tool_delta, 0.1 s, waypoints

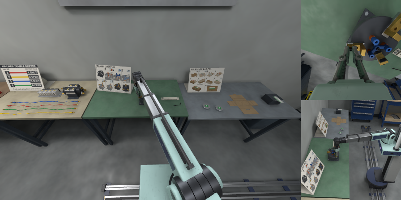R -114 710 731, 0 100 0, 85 0 53, 8. Base. Head -1 47. Camera 821, 0 73 68, 100 0 0

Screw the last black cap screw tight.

R500500500500500499504 B500500500 E501500
